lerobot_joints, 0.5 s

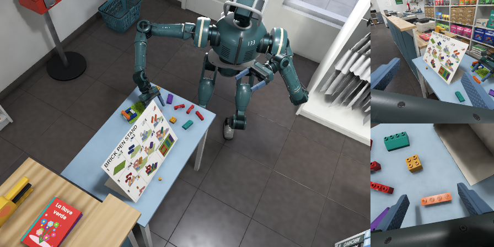R joints 43 89 -59 100 -60 50 -61, 432 -400 59, 35 50 -79, 82 -58 0, 87. L joints 62 28 -26 129 -122 74 7, 446 32 402, 63 -75 -20, -77 -56 -31, 110. Torso joints 320. Base. Camera 1392 -167 1447, -54 -4 -84, -15 99 5
{"right_j1.pos": 43.2, "right_j2.pos": 89.3, "right_j3.pos": -59.4, "right_j4.pos": 99.8, "right_j5.pos": -59.5, "right_j6.pos": 50.1, "right_j7.pos": -60.6, "right_grip.pos": 79, "left_j1.pos": 62.3, "left_j2.pos": 27.7, "left_j3.pos": -26.3, "left_j4.pos": 129.1, "left_j5.pos": -121.9, "left_j6.pos": 74.3, "left_j7.pos": 6.5, "left_grip.pos": 100, "t1.pos": 319.6, "forward.pos": 0.0, "left.pos": 0.0, "turn_left.pos": 0.0}

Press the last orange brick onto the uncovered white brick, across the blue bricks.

{"right_j1.pos": 40.4, "right_j2.pos": 86.8, "right_j3.pos": -61.3, "right_j4.pos": 97.0, "right_j5.pos": -59.0, "right_j6.pos": 46.7, "right_j7.pos": -64.3, "right_grip.pos": 71, "left_j1.pos": 62.3, "left_j2.pos": 27.7, "left_j3.pos": -26.2, "left_j4.pos": 129.1, "left_j5.pos": -121.9, "left_j6.pos": 74.3, "left_j7.pos": 6.5, "left_grip.pos": 100, "t1.pos": 319.6, "forward.pos": -0.1, "left.pos": -0.1, "turn_left.pos": 0.0}
